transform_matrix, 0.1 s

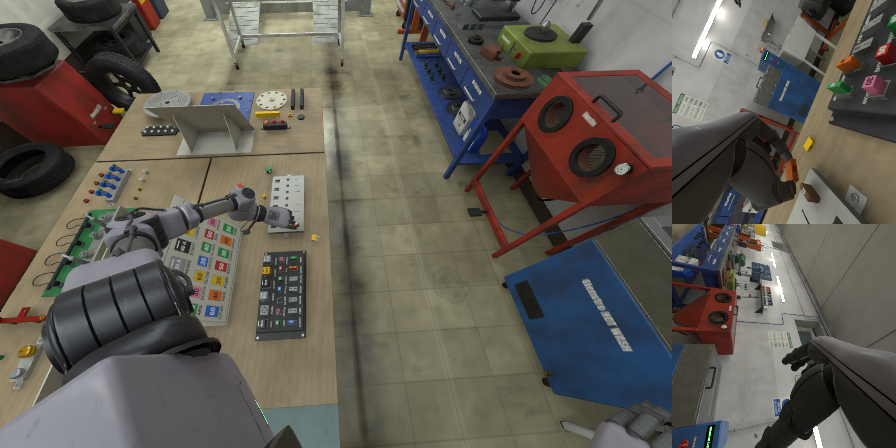R 509 -376 1269, 72 -62 -30, 67 53 52, 96, tips 15 -12 123, 26 105 124, 5 106 125, -16 106 122, -40 102 103. L 343 530 929, 46 8 -88, -52 83 -20, 13, tips 11 -27 124, 22 -64 126, 5 -45 64, -12 -42 57, -28 -40 52. Base. Camera 201 51 1763, 31 38 -87, 78 -63 0
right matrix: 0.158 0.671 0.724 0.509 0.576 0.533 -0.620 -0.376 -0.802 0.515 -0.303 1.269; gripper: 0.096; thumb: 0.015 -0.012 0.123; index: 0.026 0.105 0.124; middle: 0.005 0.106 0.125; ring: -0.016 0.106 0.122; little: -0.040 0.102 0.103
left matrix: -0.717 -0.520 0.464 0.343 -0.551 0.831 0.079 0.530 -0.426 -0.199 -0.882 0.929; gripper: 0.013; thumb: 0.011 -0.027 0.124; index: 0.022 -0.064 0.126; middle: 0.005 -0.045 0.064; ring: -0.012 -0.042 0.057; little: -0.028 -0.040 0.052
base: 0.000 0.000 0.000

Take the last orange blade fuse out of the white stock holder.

left matrix: -0.753 -0.554 0.355 0.331 -0.600 0.800 -0.025 0.493 -0.270 -0.232 -0.934 0.935; gripper: 0.000; thumb: 0.015 -0.040 0.120; index: 0.021 -0.050 0.121; ring: -0.012 -0.043 0.057; little: -0.027 -0.040 0.052
